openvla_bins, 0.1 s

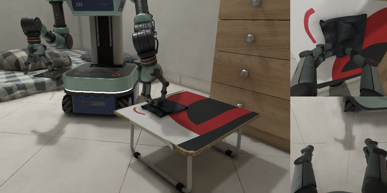R -544 -124 1115, 0 94 33, 99 4 -10, 126, tips 0 -75 146, 12 74 147, -12 74 147. L 51 9 858, 24 87 44, 78 -44 44, 34, tips 0 26 145, 12 -25 146, -12 -25 146. Camera 559, 0 -94 -34

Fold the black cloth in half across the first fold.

128 128 128 128 128 128 255 128 128 128 128 128 128 128 128 128 128 128 128 128 128 128 69 128 128 128 128 128 128 128 128 128
